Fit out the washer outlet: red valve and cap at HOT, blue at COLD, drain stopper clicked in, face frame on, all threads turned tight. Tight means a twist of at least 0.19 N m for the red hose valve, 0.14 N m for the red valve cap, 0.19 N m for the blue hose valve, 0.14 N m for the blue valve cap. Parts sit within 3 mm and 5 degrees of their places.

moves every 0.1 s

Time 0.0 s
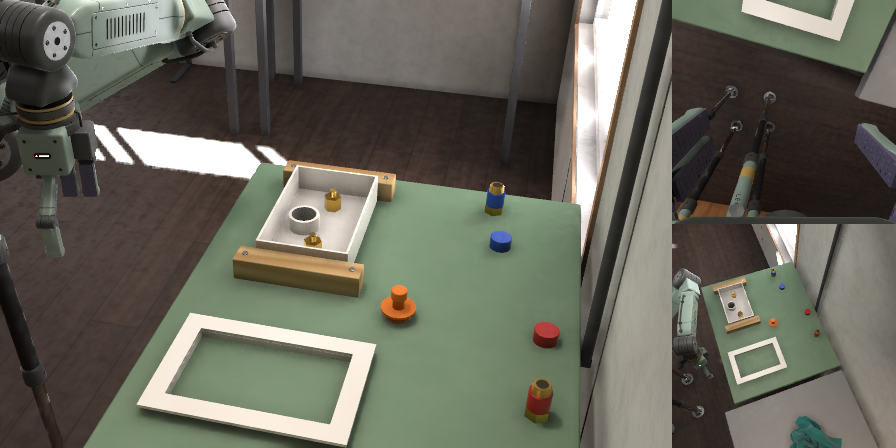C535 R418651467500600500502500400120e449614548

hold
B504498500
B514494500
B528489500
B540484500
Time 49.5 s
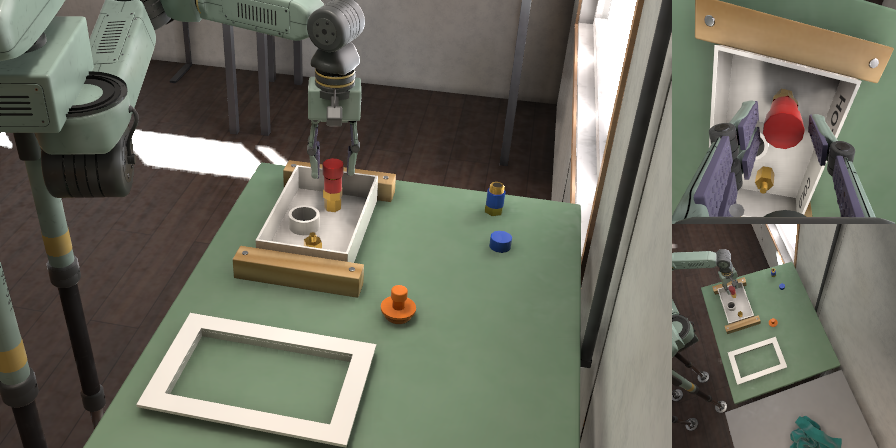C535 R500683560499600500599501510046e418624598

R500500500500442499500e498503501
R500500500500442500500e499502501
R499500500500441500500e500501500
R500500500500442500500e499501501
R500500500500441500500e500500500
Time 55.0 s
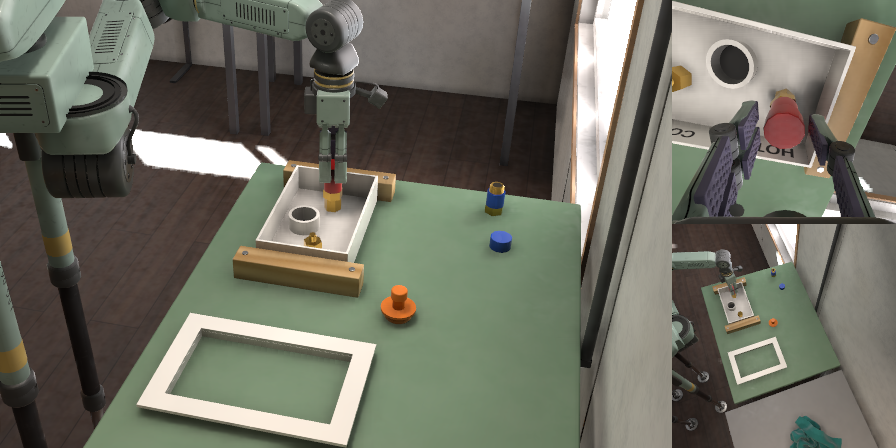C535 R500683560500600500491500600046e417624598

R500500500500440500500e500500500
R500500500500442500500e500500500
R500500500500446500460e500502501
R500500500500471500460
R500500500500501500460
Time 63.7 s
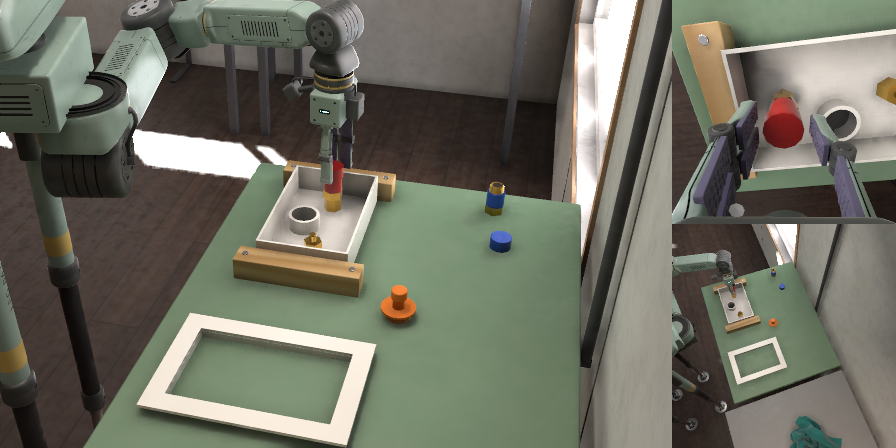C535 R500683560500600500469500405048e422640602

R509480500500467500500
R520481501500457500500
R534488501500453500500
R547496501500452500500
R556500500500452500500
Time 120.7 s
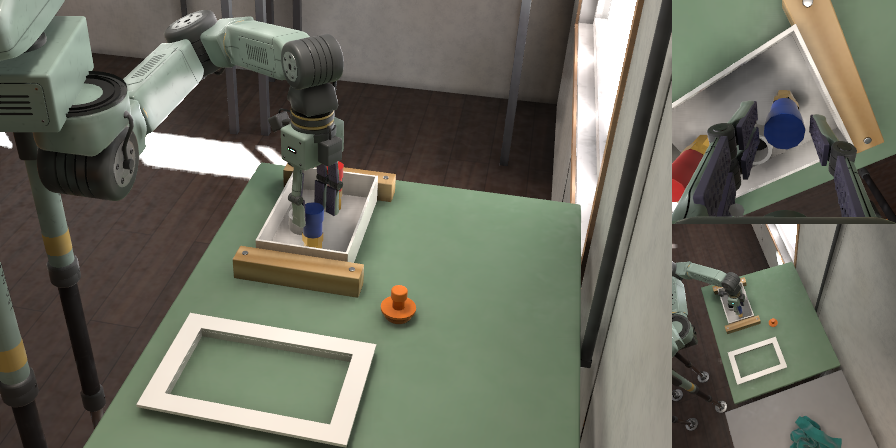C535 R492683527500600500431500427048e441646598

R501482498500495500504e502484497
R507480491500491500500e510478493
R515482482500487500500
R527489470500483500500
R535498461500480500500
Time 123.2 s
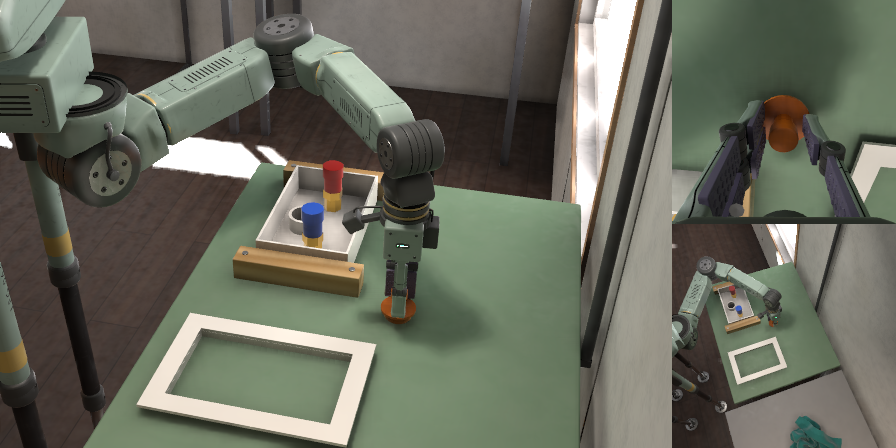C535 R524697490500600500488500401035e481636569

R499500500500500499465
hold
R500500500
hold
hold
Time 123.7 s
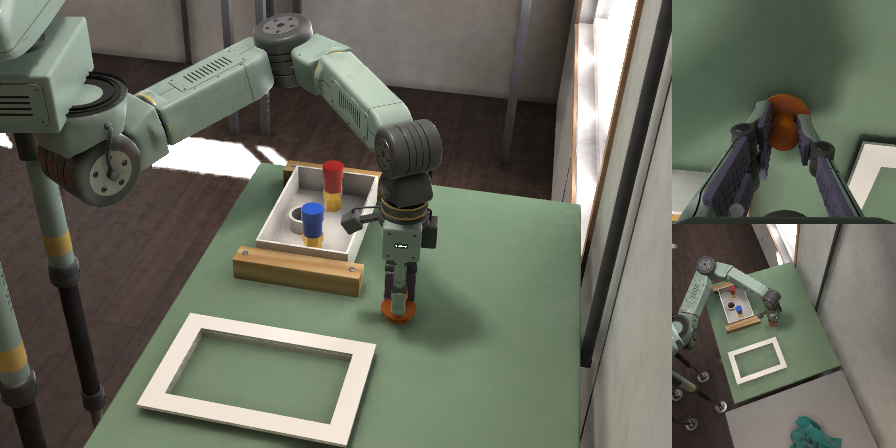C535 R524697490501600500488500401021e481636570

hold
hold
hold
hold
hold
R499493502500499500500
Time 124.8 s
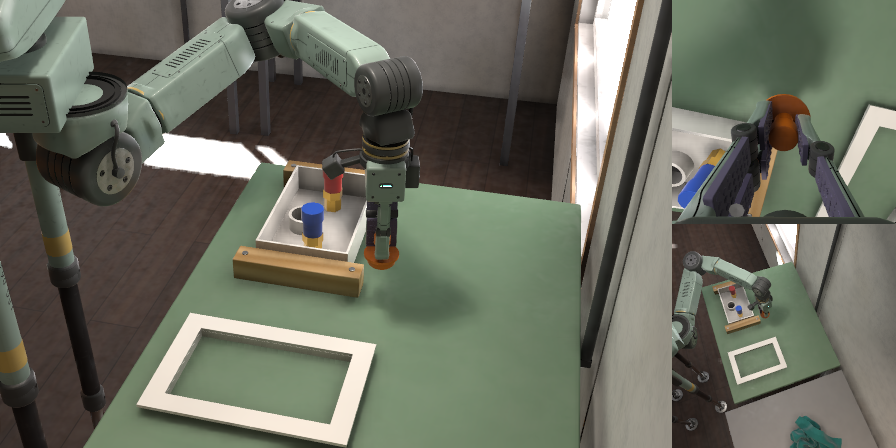C535 R516678503501600500502500400021e470628577

R468462548500485501500
R468473549500484501500e446488529
R468486550500483501500
R468496549501483501500
R469503548501483501500
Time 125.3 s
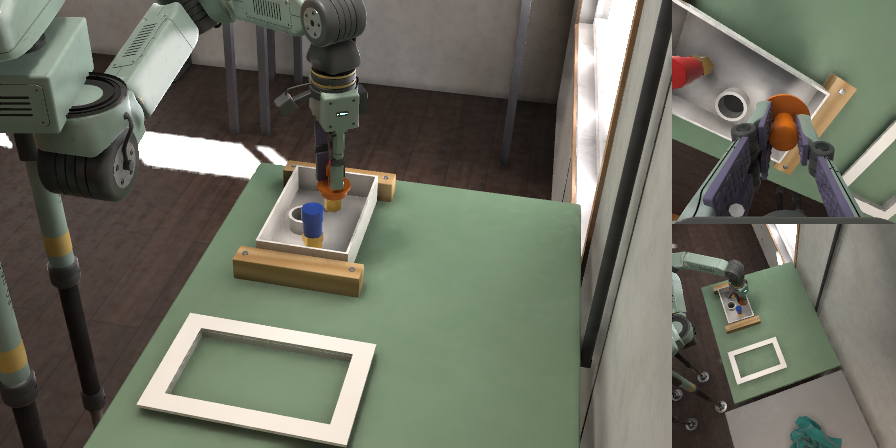C535 R500668527501600500529499404021e440624593

R470509546500483501500
R475519538500484501500
R482528528500486501500
R490533516501489501500e478512506
R495532507501492500500
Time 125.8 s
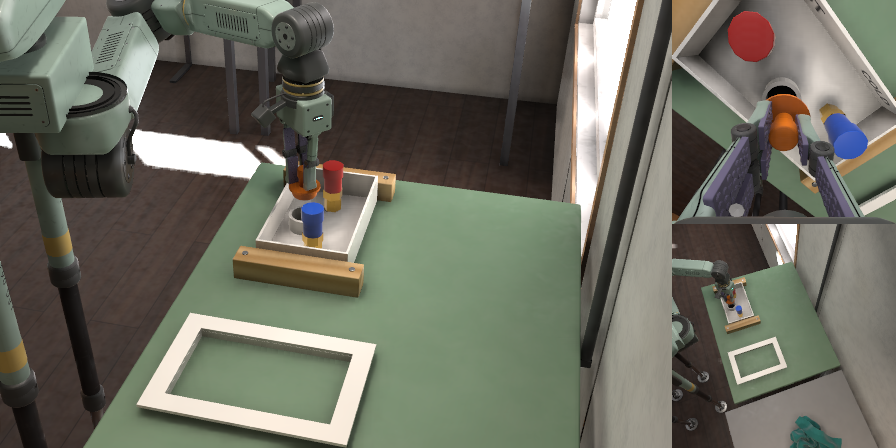C535 R488681545500600500556500417021e418632600

R499523502500495500500
R500514501500497500500
R500506500500498500500
hold
hold
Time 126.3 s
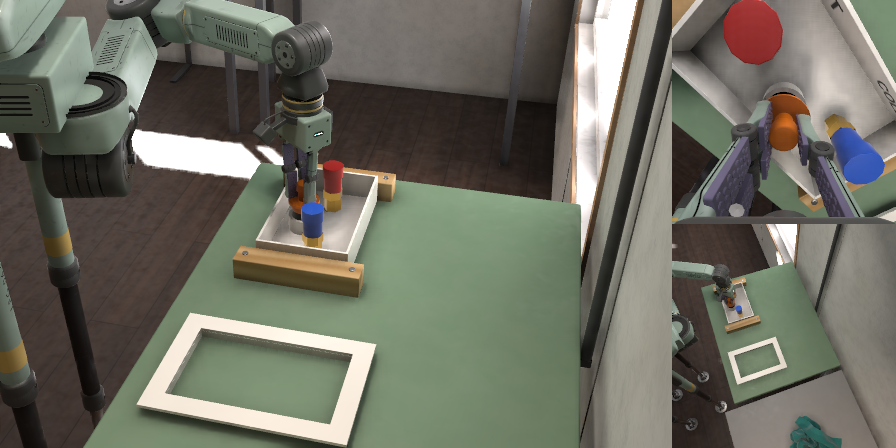C535 R488687546500600500559500420021e417635601

R500503500
R500507500
R500507500
R500506500
R500507500
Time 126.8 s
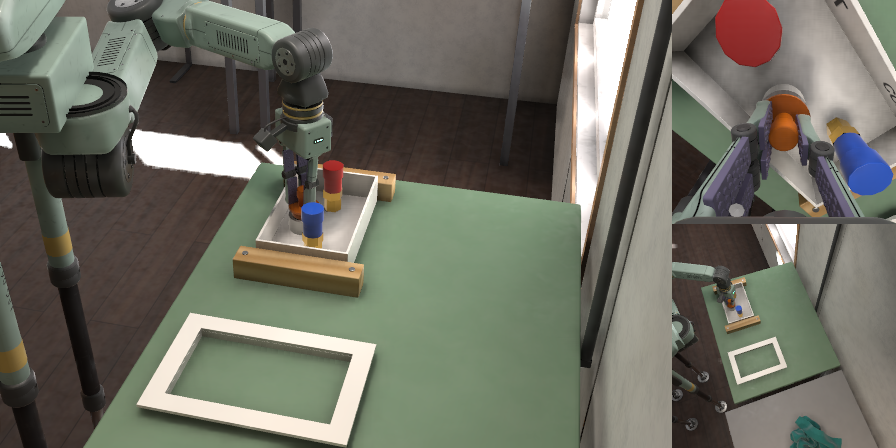C535 R488690546500600500559500419021e417636601

R500508500
R500509500
R500510500
R500510500
R500512500
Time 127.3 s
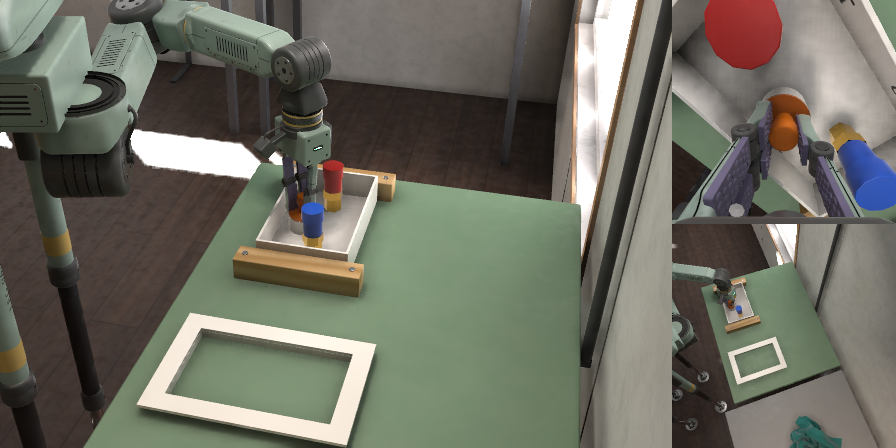C535 R488693546501600500559500419021e417638602

R500515500500500500500
R500517500
R500518500
R500518500
hold
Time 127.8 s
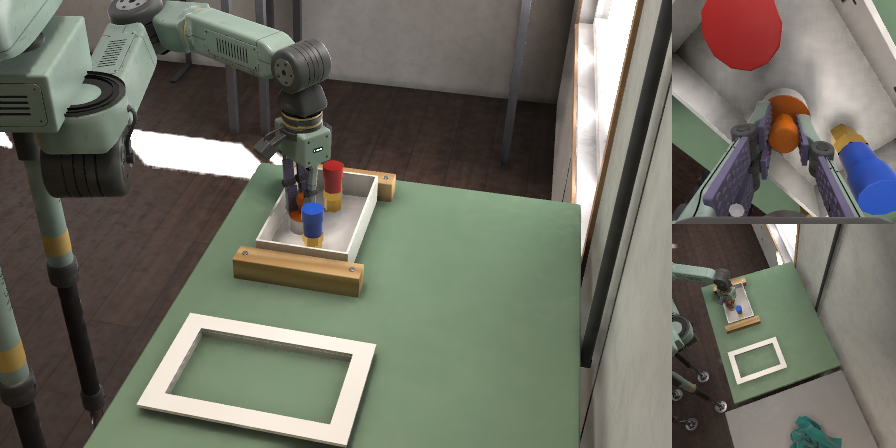C535 R488693546500600500559500419021e417638602

hold
R500511499
R500505499
R500501499
R500498500
hold
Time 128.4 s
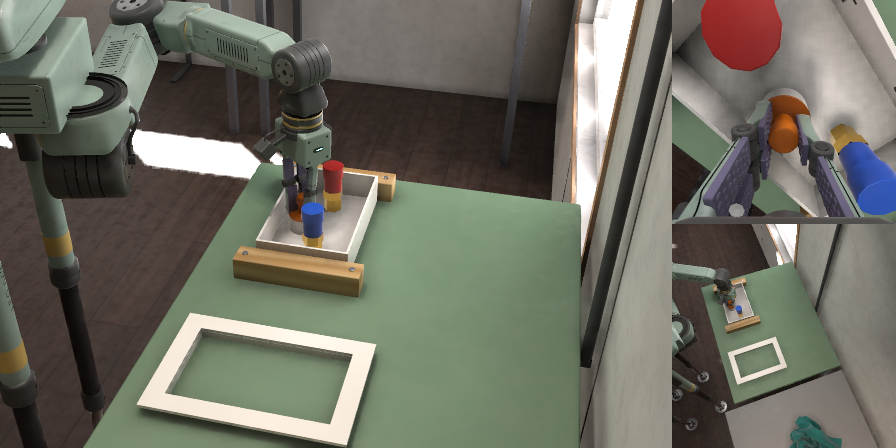C535 R488693546500600500559500419021e417638602

hold
R500499499500500500514
hold
R500500500
hold
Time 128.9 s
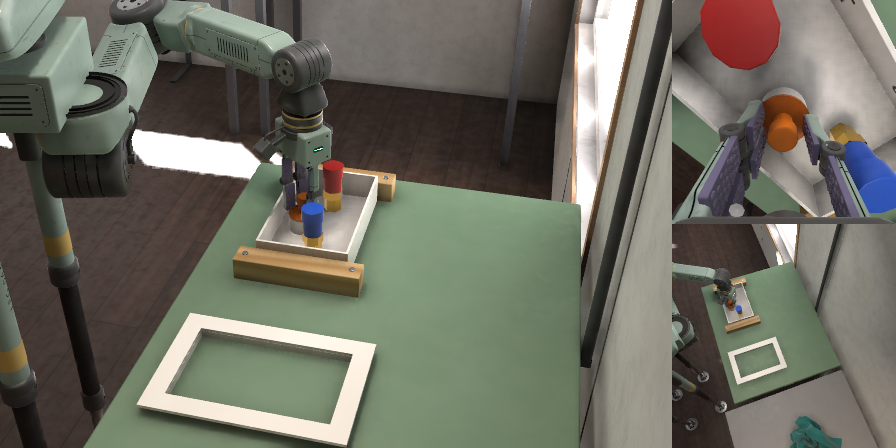C535 R488693546500600500559500419035e417638602

hold
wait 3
R500493500500494500500
R500483500500487500500
R500471500500477500500
R500461497500468500521
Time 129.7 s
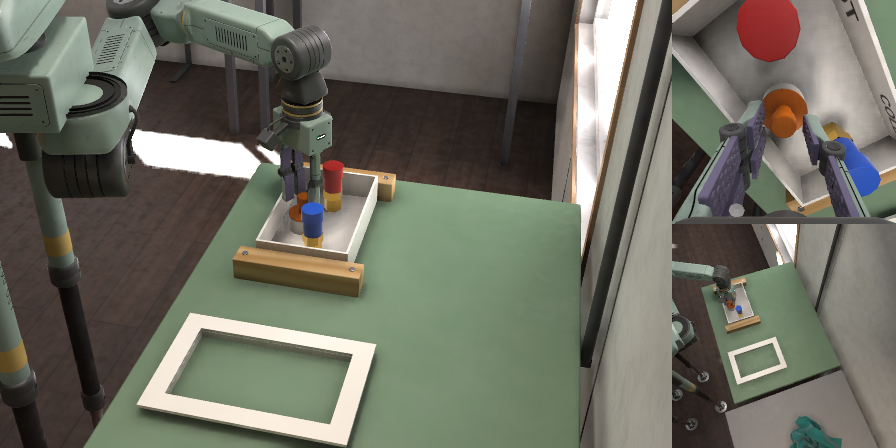C535 R488686546500600500574500433035e416633601

R499462489500463500500e498460488
R497471478500461500500e506470490
R496484464500461500500e522486493
R496495452499461500500e535493493
R495501445499461500500e546498491
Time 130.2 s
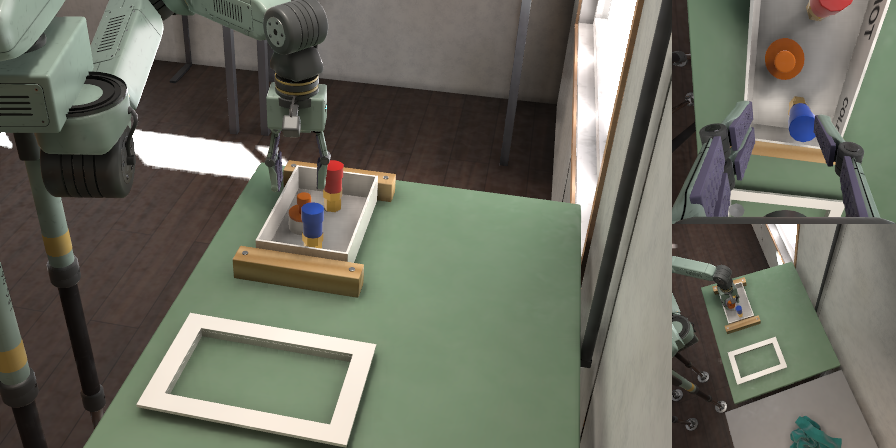C535 R486673530500600501600500499056e424620596

R494504441500460500500e554498487
R494510440499460500500e559501482
R494518441499461500500e564510478
R494529440499461500500e564506470
R495535443499463500500e561508464
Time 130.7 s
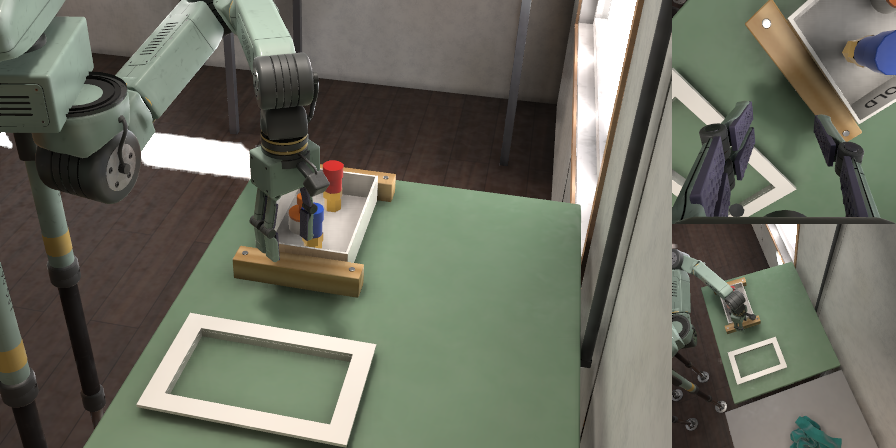C535 R483681498500600501574499567056e457620584

R495536447499463500500e559517462
R495535451499463500500e550512459
R496526465499472499500e531501467
R498516479499482499500e519506479
R499508490499490500500e510508492
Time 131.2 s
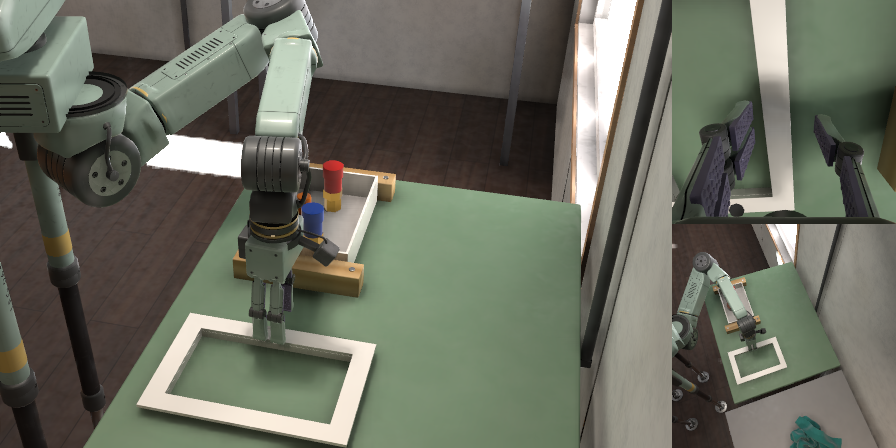C535 R481696476500600501527499596056e480624565

Re503505498
hold
hold
R501505500500501500484
R501510500
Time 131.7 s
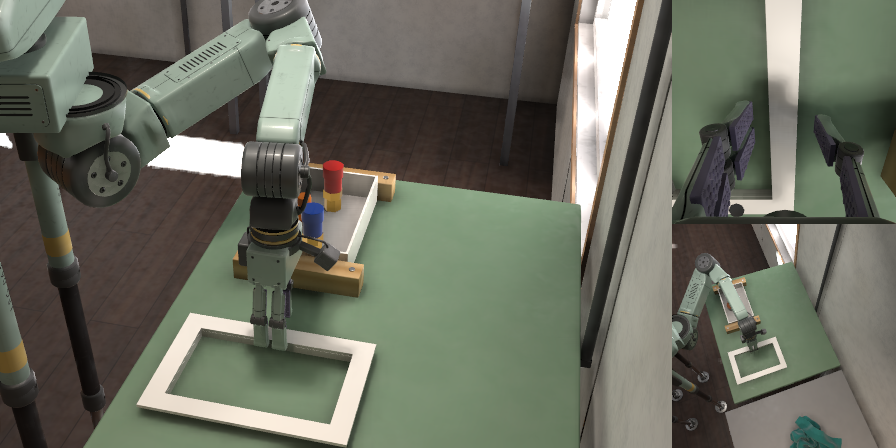C535 R481697475500600500524500597056e481626565

R501512499
R500511499499500499500
R500507500
R500502501
hold
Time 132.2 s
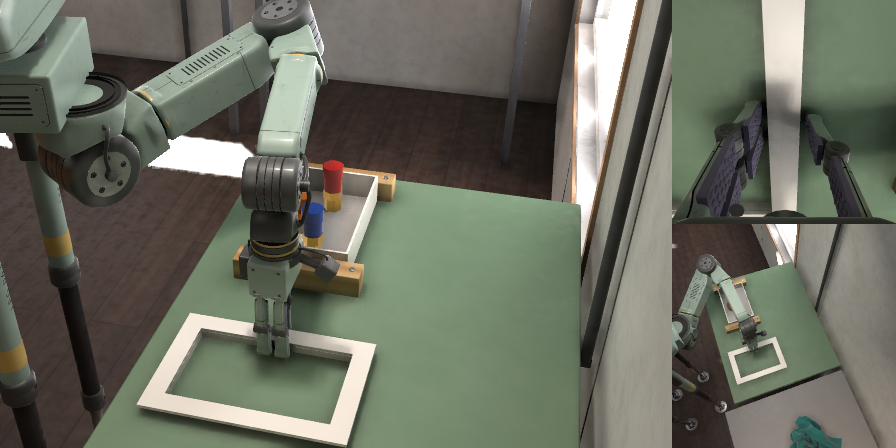C535 R481702475500600500524500597040e482627564

R500500500500500500460
R500500500
hold
hold
hold
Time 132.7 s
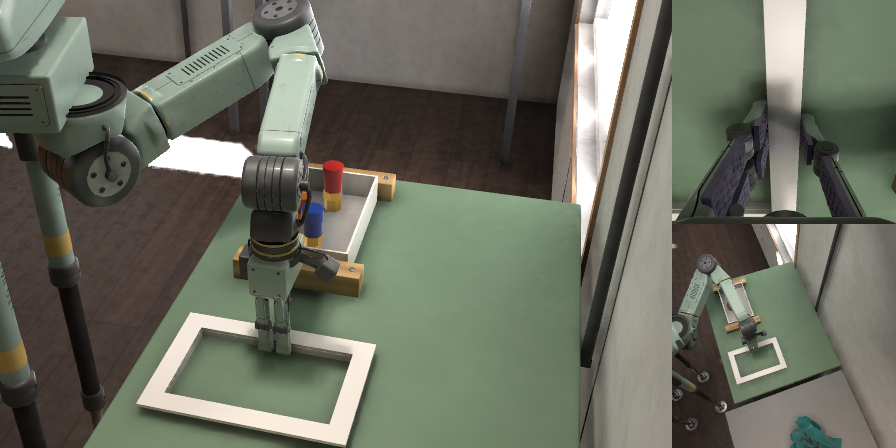C535 R481702475500600500524500597027e482627565

hold
hold
hold
R502491503500502500500
R505481509500506500500
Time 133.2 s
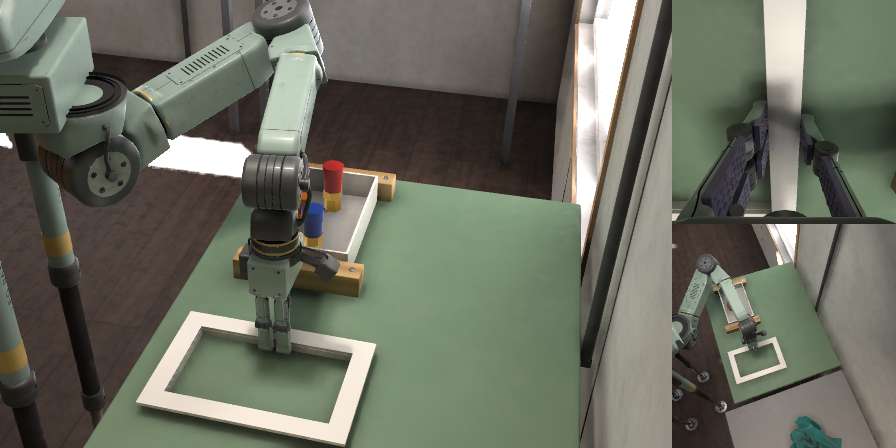C535 R481701475500600500525500597026e481627565

R510467519500513500500
R515456529500520500500
R520453539500527501500e472508532
R523457547501532500500e474517531
R526470551501535500500e472516529
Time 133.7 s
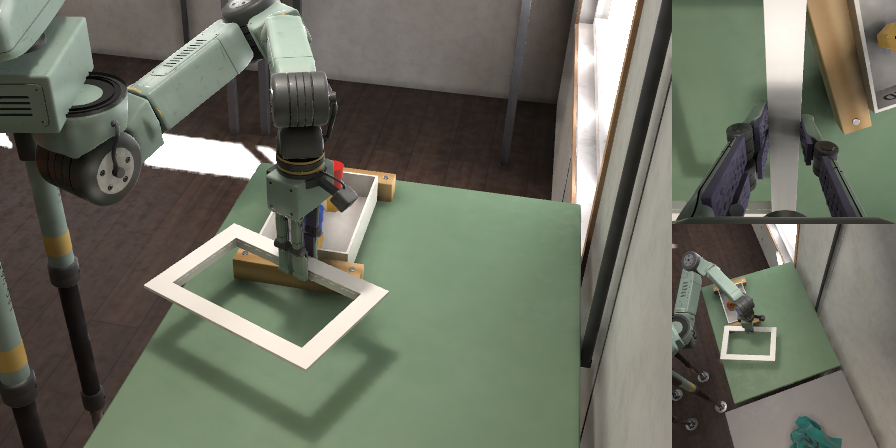C535 R490678493500600499563500577026e468630580

R526484552501536500500e468506525
R527494553501536500500e464497522
R527498551500535500500e465492518
R527500552500536500500e470497515
R526501551501535499500e477500511
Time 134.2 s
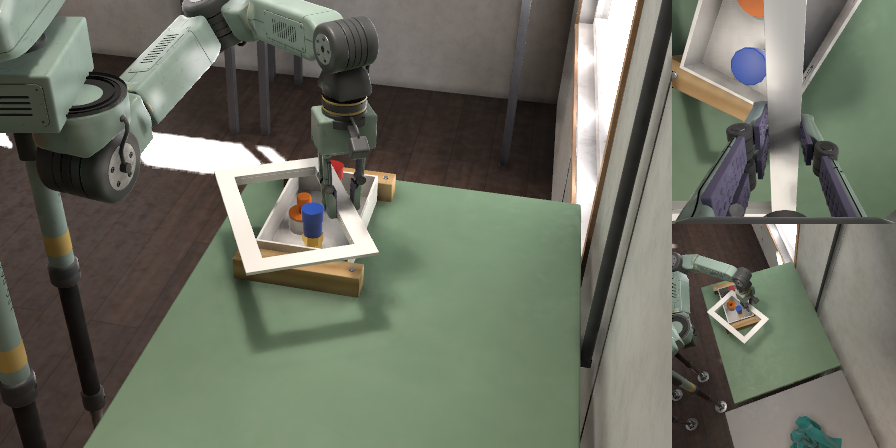C535 R504674521500600499598501520026e450630591

R523505547501532499500e482503509
R519509538501526500500e486500506
R514518526501517500500e492503504
R509526516501511500500e497511504
R504523507500505500500
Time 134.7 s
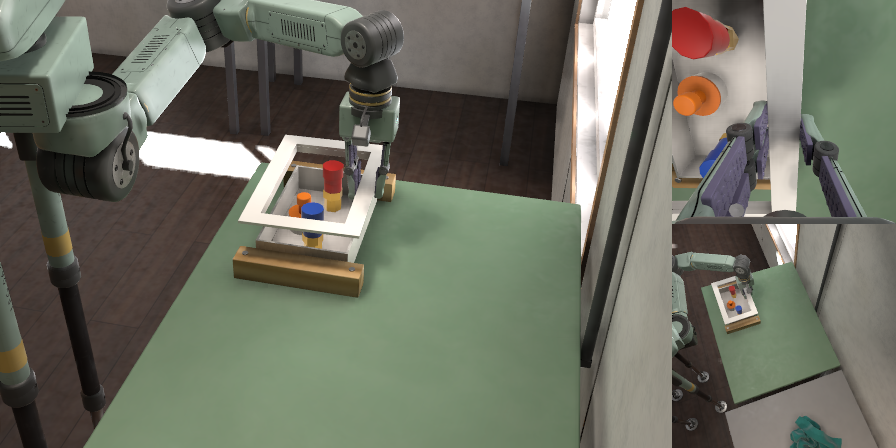C535 R514681539500600500597500477026e444633595

R501516502
R500507500
hold
hold
R499504500
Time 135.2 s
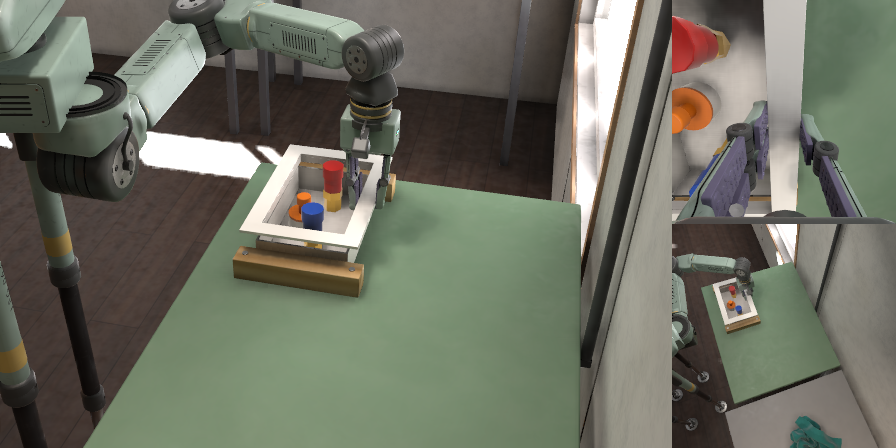C535 R514686540500600500597500476026e444636596

R499507500
R499507500
R500505500
R500504500
R500504500
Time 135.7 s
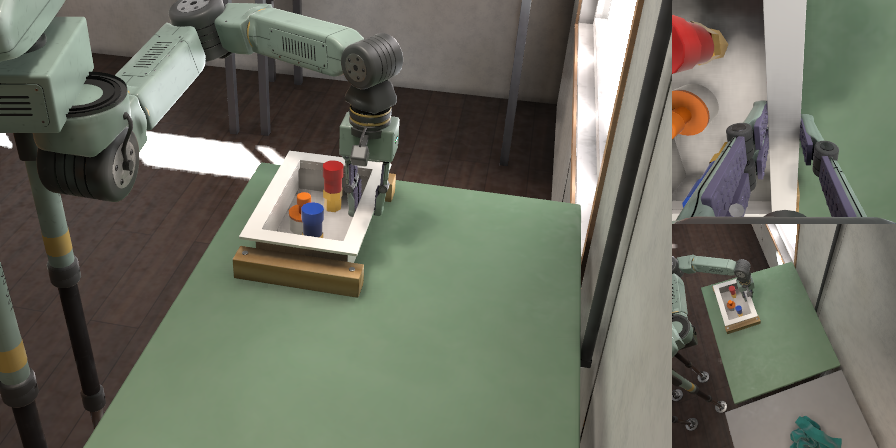C535 R514689540500600500597500476026e444637596

R500505500
R500506500501500500500
R500505500
R500505500
hold
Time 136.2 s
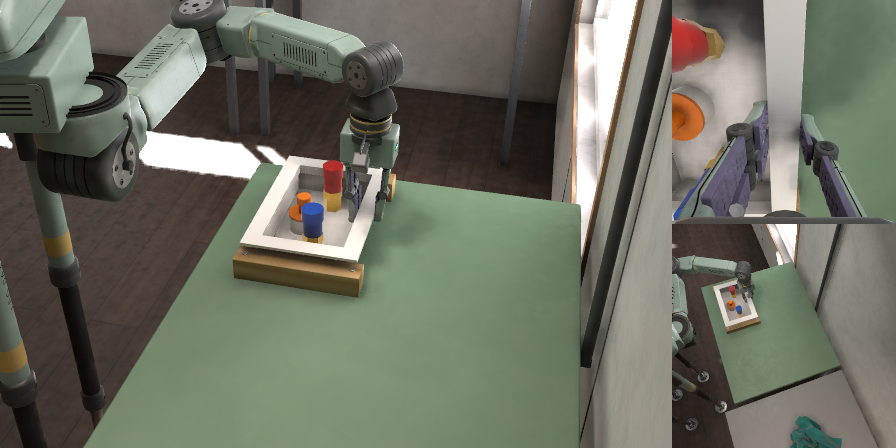C535 R514692539500600500597500476026e444638596

hold
R500501500500500500514
R500500500
hold
hold
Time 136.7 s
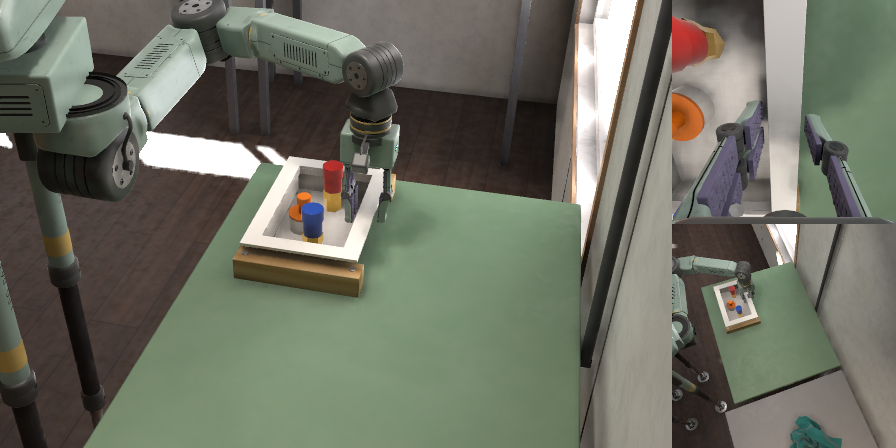C535 R514692540499600500597500476041e444638596

hold
hold
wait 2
R500494500
R500487500500500500539
R500475500
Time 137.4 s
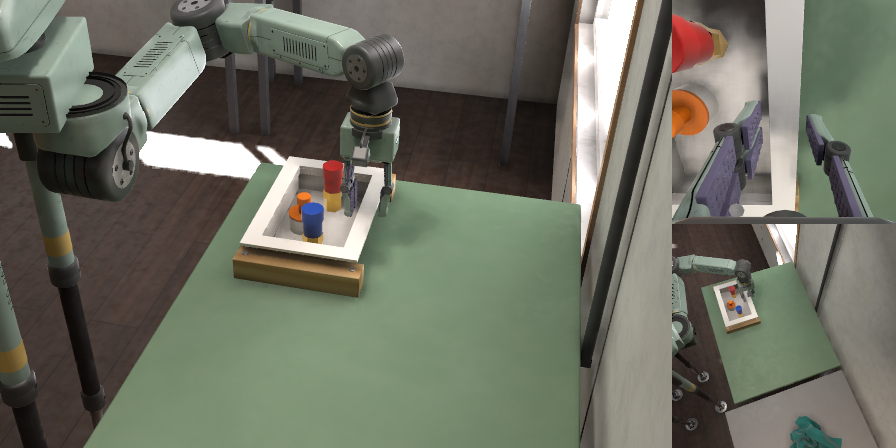C535 R514689539500600500597500476041e444637596

R500465500
R500459500
R500456500
R499458500500500500500
R500462500
